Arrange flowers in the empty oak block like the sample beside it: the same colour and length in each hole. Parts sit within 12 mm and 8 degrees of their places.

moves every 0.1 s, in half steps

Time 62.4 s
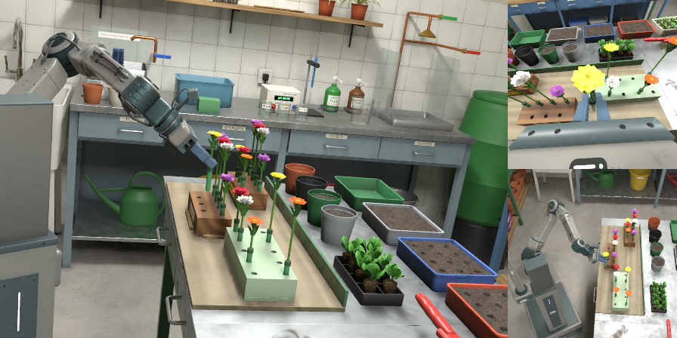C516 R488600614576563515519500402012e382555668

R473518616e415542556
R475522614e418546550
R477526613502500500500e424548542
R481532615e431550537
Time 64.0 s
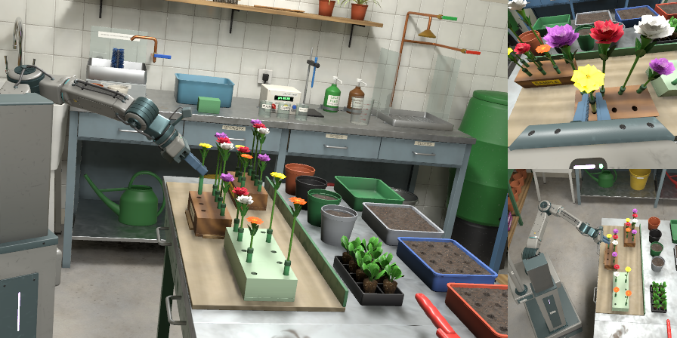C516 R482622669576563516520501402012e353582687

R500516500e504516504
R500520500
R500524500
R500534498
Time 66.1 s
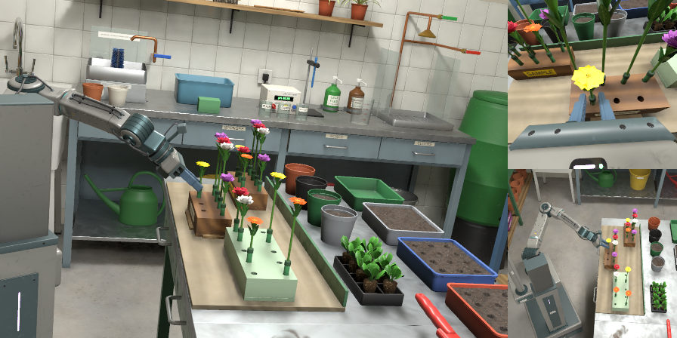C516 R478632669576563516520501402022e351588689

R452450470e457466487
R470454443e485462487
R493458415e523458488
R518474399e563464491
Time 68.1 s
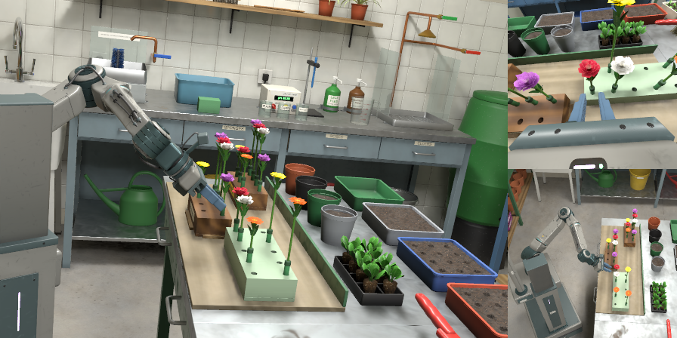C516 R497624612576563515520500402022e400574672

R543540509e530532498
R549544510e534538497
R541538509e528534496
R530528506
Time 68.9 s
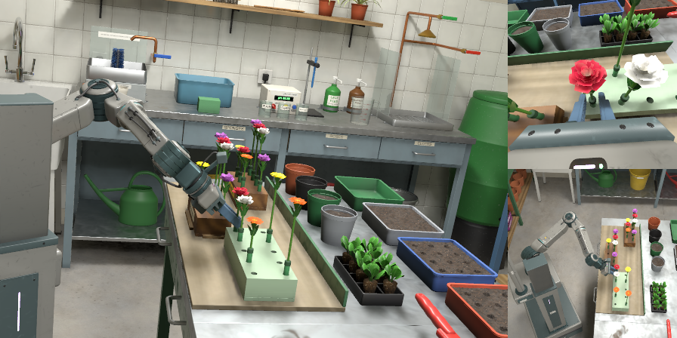C516 R508635615575564515520500402022e407582671

hold
hold
R500500498
hold
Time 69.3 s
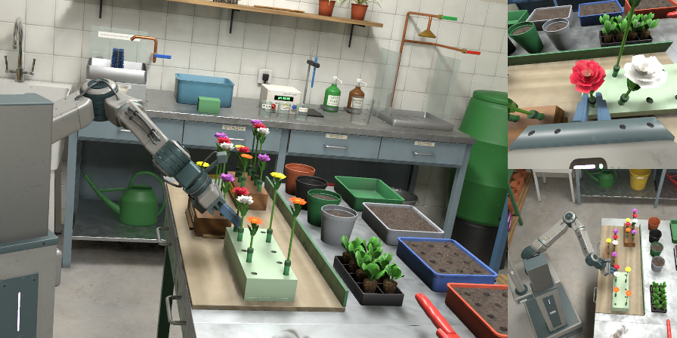C516 R508635615575564515520500402013e407582671

hold
hold
R500478500
R500454500
R500434500e484466497
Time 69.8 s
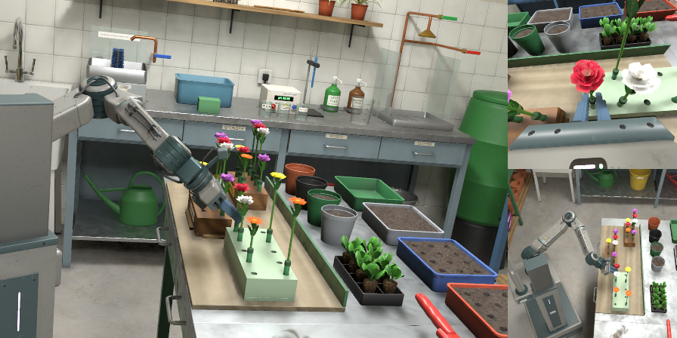C516 R509630615575564515520500402012e406579670

R498430504e482468497
R484426519e463462505
R467424538e441460515
R447430558e418468528
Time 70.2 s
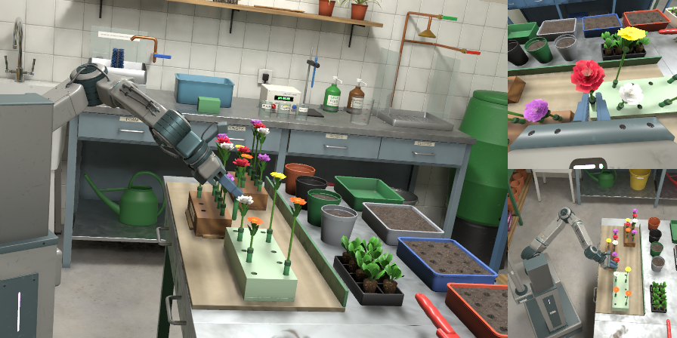C516 R507617617575564515520500402012e399571671

R436446571e401480536
R429464583e393494540
R429482589e391508540
R436506595e395524538
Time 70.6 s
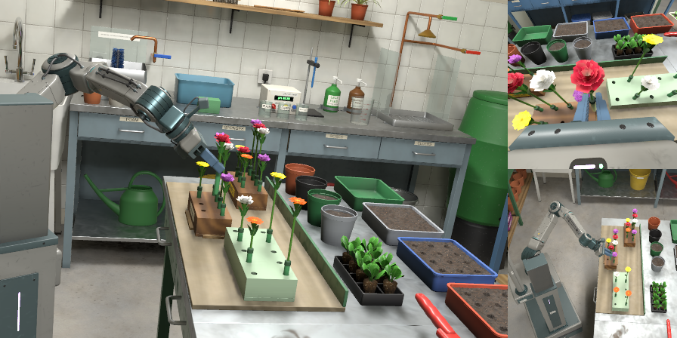C516 R491607634575564515519500402012e378569679

R446526596e405536535
R467546590e429546531
R484558579e454550524
R498558554502500502500e478542518
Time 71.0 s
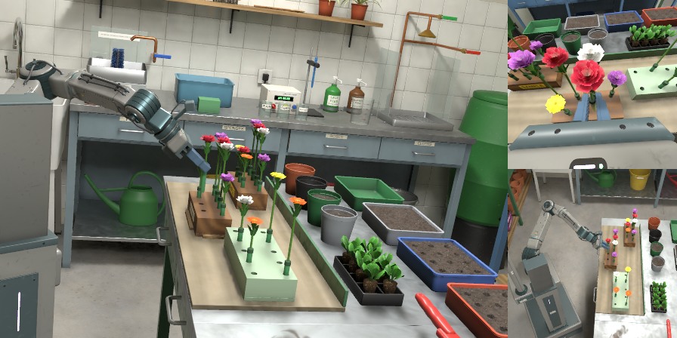C516 R484615653575564515519500402012e362578686

R502544530
R503524510
hold
hold
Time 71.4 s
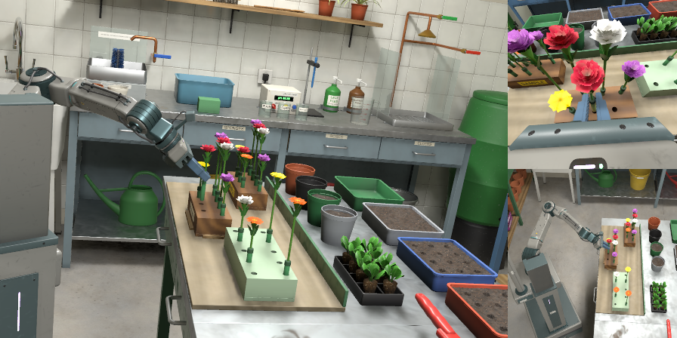C516 R484622657575564516519501402012e362582687

hold
hold
R500506500500500498500
R500512498
R500516498
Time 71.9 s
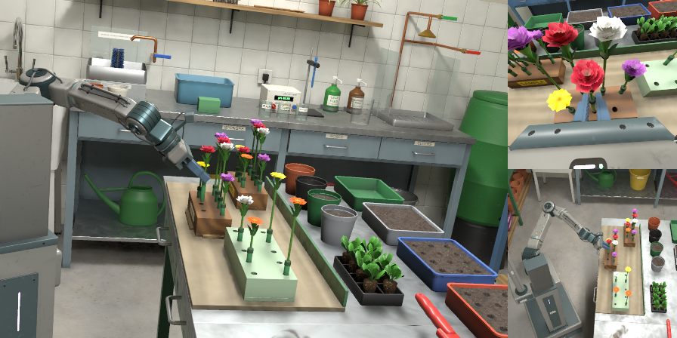C516 R484623657575564516520501402012e362583687

R500516498
R498522500
R498528500e501524508
R500534500
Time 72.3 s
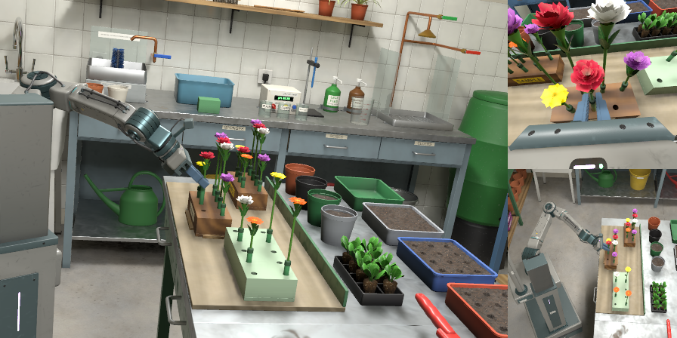C516 R484626657575564516520501402012e362586688

R500540500498500500500
R500536500
R500526500
R500514498
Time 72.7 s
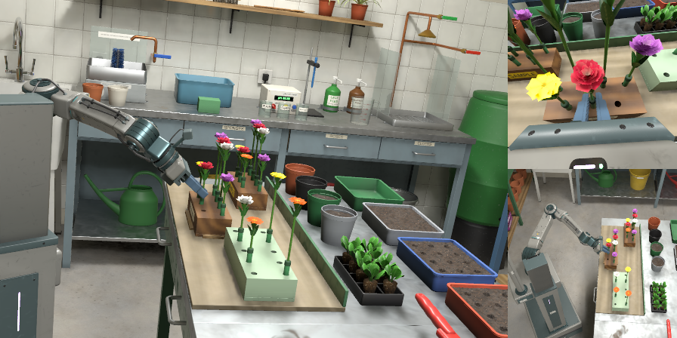C516 R484634657575564515520501402012e363590689

hold
hold
hold
R500500500500500500510
hold
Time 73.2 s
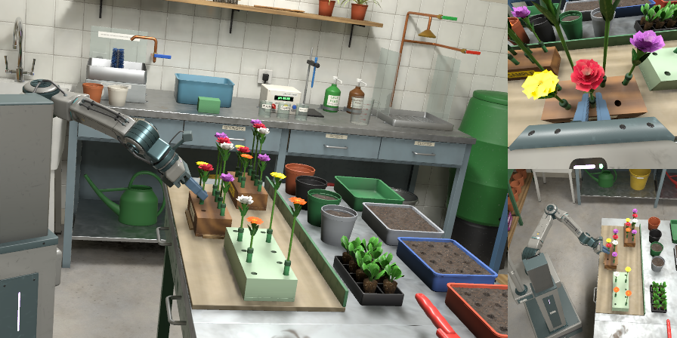C516 R484635657575564515520500402019e363590689

hold
hold
hold
hold
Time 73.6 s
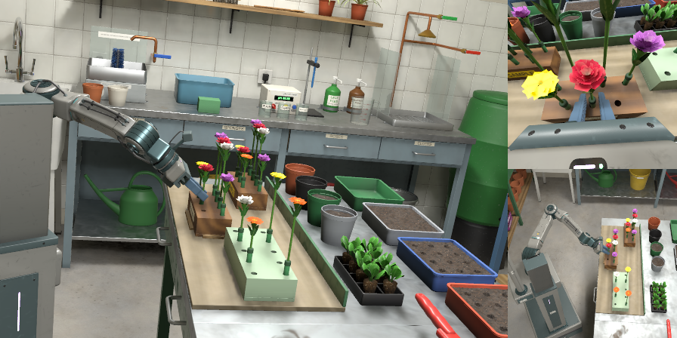C516 R484635657575564515520500402022e363591689

R480482496e482492499
R463466491e464482497
R447450480e457464491
R449448464e463458487
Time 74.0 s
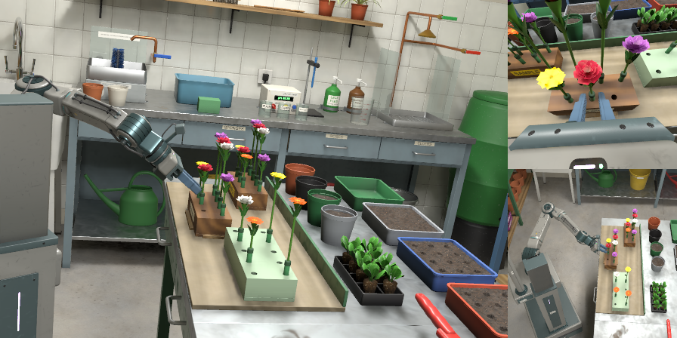C516 R478629655576564515520500402022e357587689

R465452433e497454486
R485460405e539456485
R513476391e582458480
R533492388e608466474
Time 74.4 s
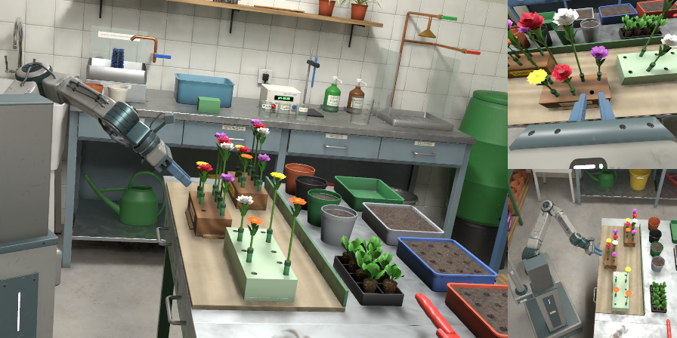C516 R473621641576564515520501402022e363578685

R545502389e625472466
R551506390e630478458
R553508392e630482448
R553508392e625486440
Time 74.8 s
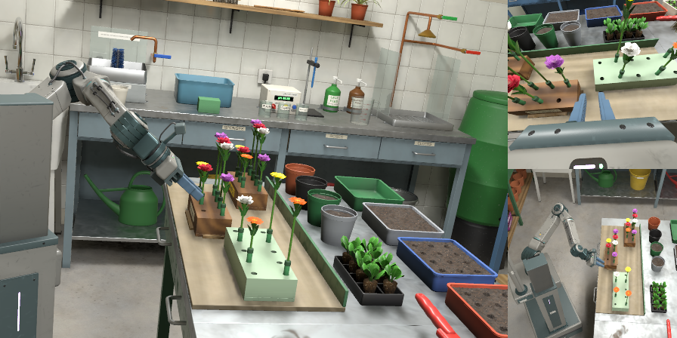C516 R484622615576564515520500402022e389573677

R553506392e618490433
R551506392e612494425
R551508394e605496418
R551506394502500498500e597500413
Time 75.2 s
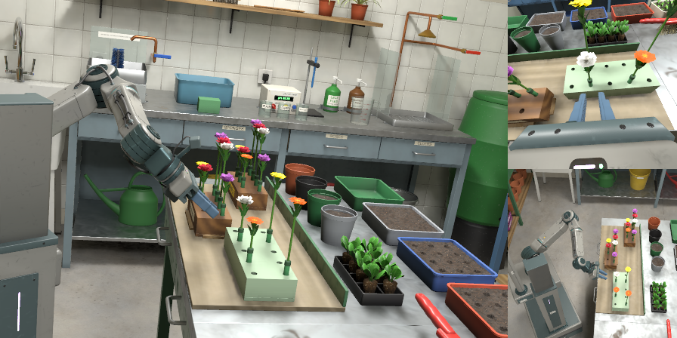C516 R493623595576564515520500402022e412571662

R548504395e587506413
R544504401e575508416
R534504422e553506436
R522502448e536508455
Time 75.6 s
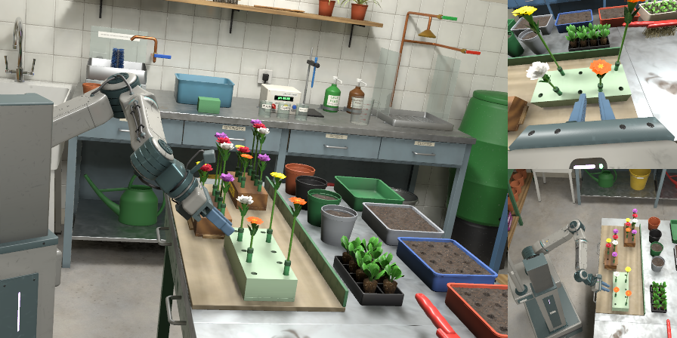C516 R503624574576563516520501402022e428572644

R510500477e516504479
R505500492
R500500500
hold
hold
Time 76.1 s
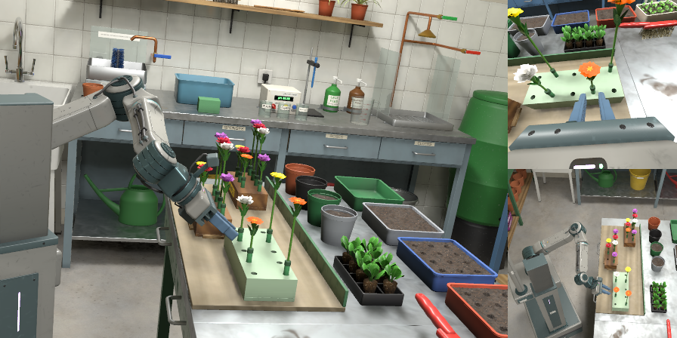C516 R505624570576563516520501402022e430573642

hold
R514512503
R532526507
R546540508
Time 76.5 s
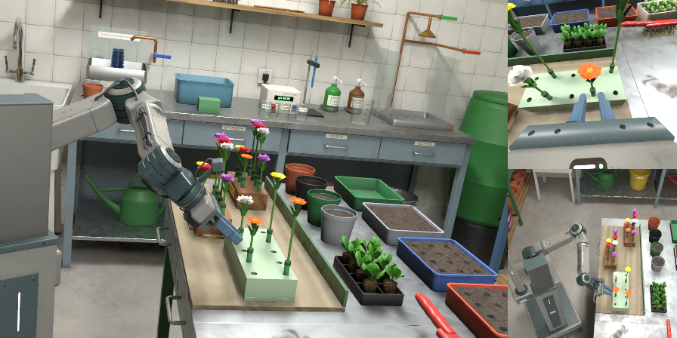C516 R509628571576563516520501402022e431574641

R550542508e520538498
R542536507
R530526506
R516512503
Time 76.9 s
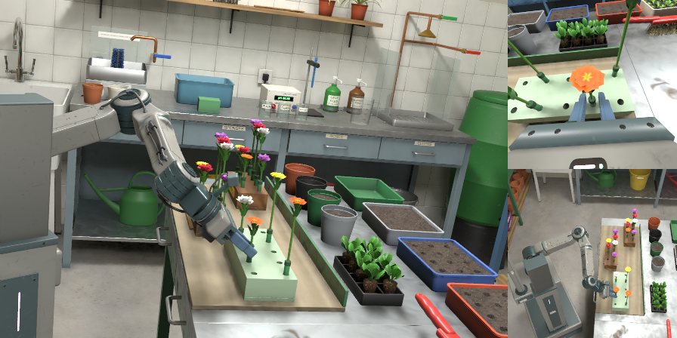C516 R516634572576563516520501402022e434580640

hold
hold
R498500500500500500489
hold
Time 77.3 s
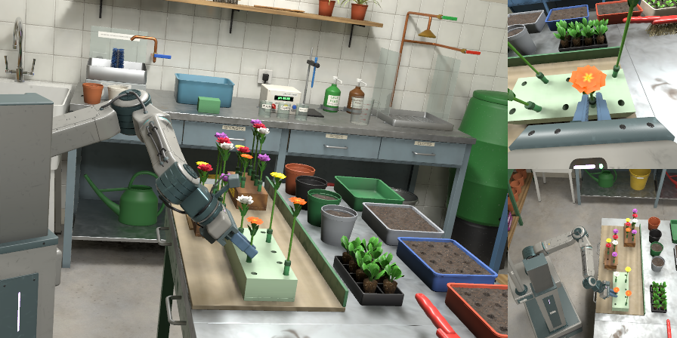C516 R517634572576563516520501402013e434581640

hold
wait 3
R500476500
R500452500
R500432500e486470501
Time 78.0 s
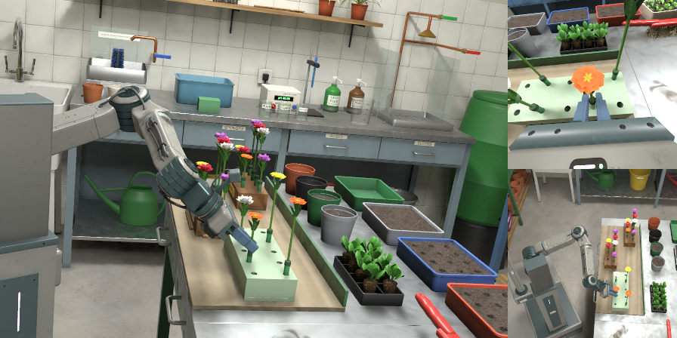C516 R517632572576563516520500402012e433578640

R498428504e484472505
R488430525e470466522
R472432546e453460540
R454444573e435466563
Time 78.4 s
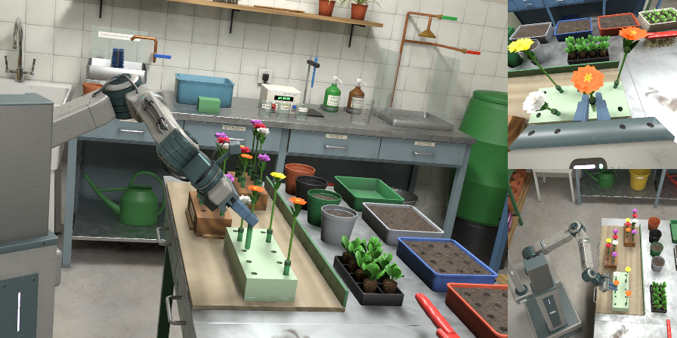C516 R514616576576563516520501402012e427571644

R445458590e422474578
R440472602e411482585
R442478604e405490583
R445484606e401500580
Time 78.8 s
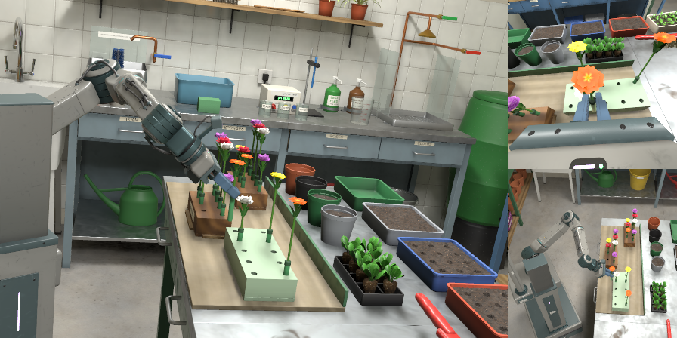C516 R504610593576563516519501402012e410567661

R447488608e400508576
R451494611e398516570
R455500613e396524566
R461512613e401532558
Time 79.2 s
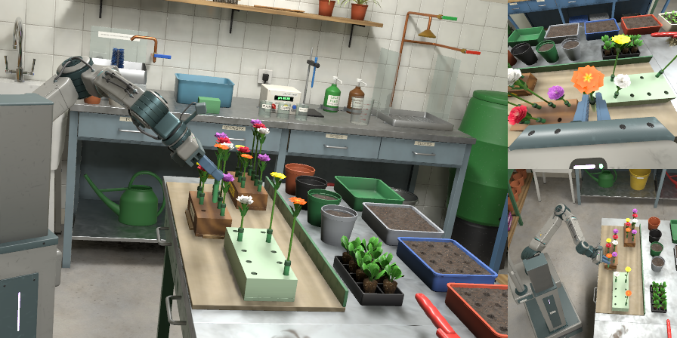C516 R492608619576563516519501402012e389570675

R467524610e410540551
R478544601e424550544
R485556587e441552535
R491556560e462544525
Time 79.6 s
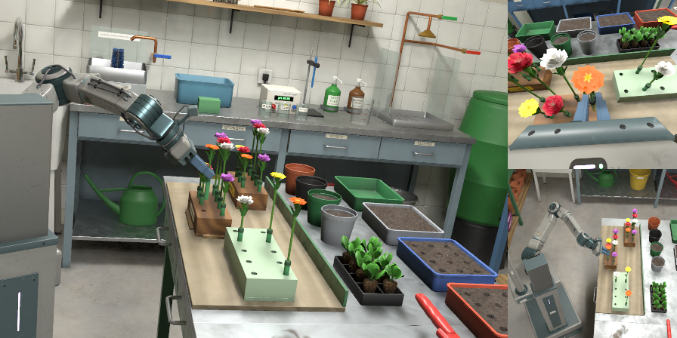C516 R487615640576563516520501402012e373580685

R495544532
R499526510
hold
hold
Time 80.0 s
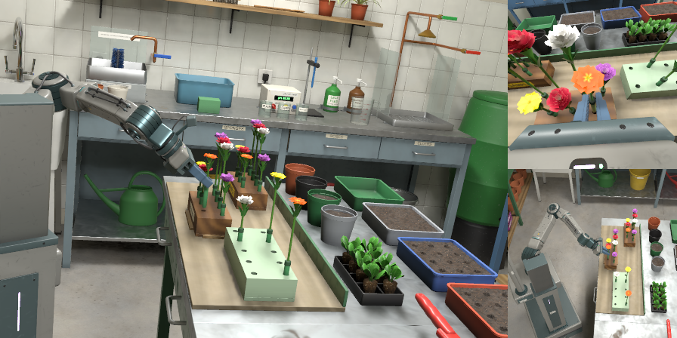C516 R487622644576563516520501402012e371584686

hold
hold
R500508500498500500500
R498516500
R498522500
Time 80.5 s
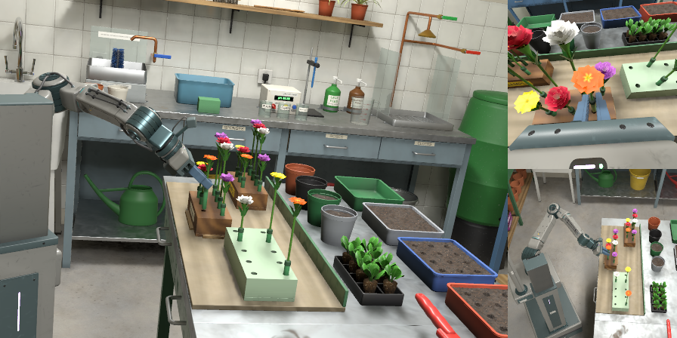C516 R487623644576563515520500402012e371585687

R500524500
R500534500e506526506
R500544500e505532508
R498544500e506530506
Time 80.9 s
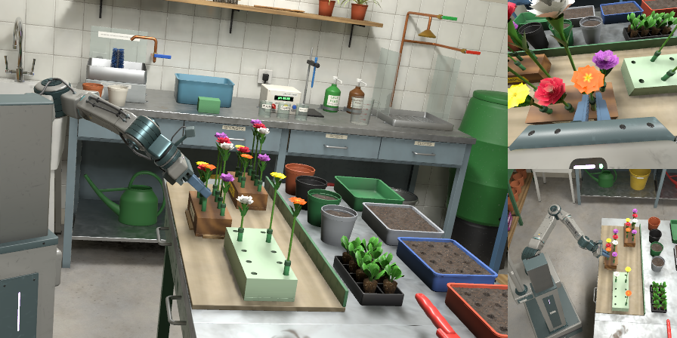C516 R487630644576563515520500402012e372589688

R500534498e506522504
R500520498e504514502
R500508500
hold
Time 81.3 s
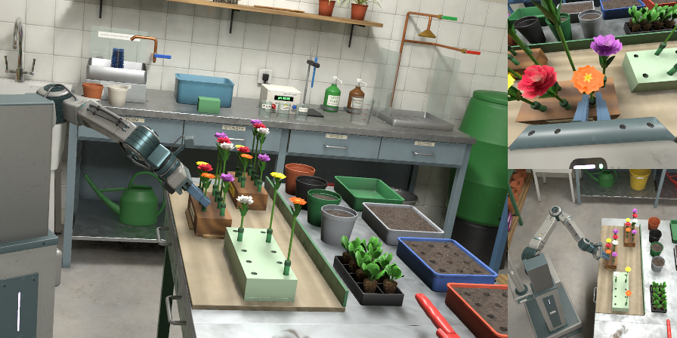C516 R487635644576563515520500402012e373592688

hold
R500500500500500500510
hold
hold
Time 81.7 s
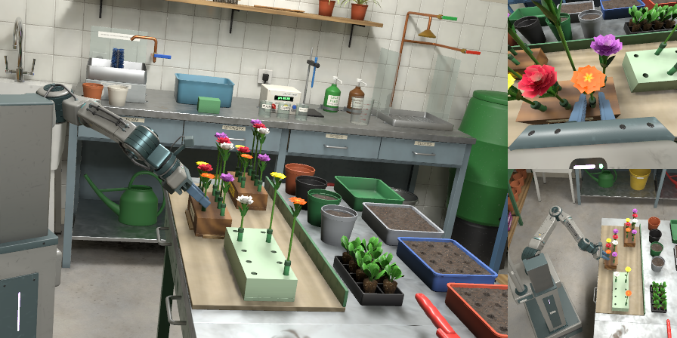C516 R487635644576563515520500402022e373592688

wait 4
R486486497
R472472496
R458454493e462466497
R453442490e456462495
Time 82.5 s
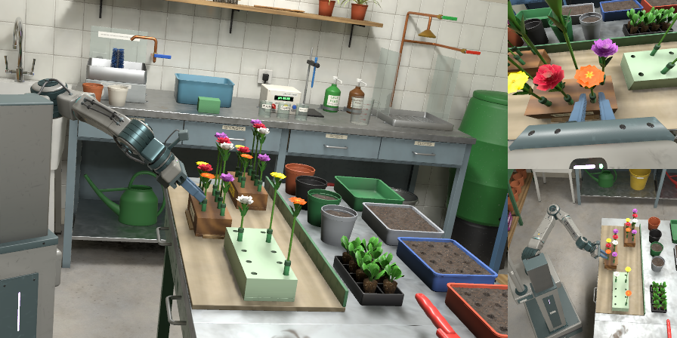C516 R482630643576563516520500402022e368588688

R453430490e452456492
R456424493e453454488
R466422493e459454487
R476428496e469460486
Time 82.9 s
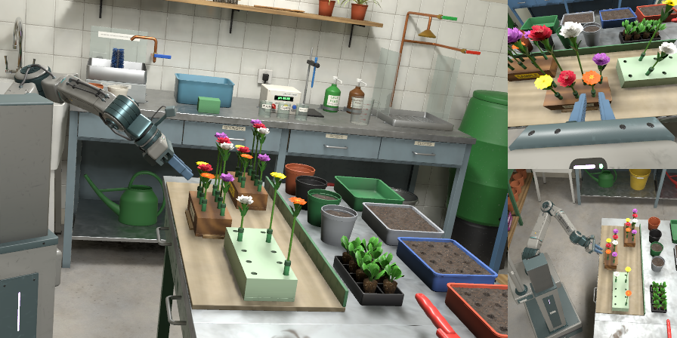C516 R473615641576563516520500402022e359579686

R486442497e481470488
R494460500e489482493
R498480500
hold
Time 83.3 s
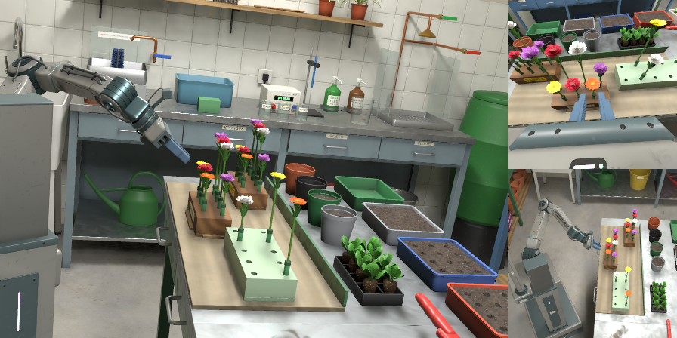C516 R471606641576563515520500402022e356574684

hold
hold
hold
hold
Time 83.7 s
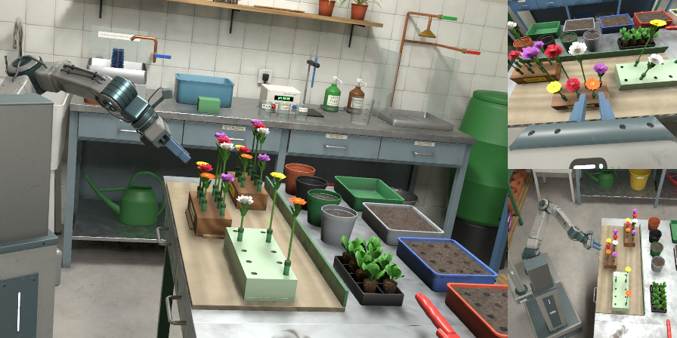C516 R471606641576563515520500402022e356574684

hold
hold
hold
hold
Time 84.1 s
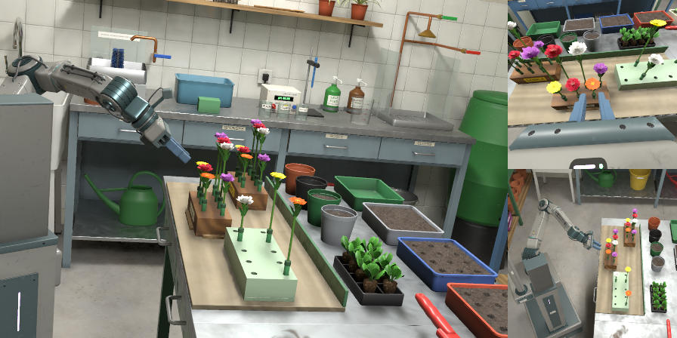C516 R471606641576563515520500402022e356574684

done
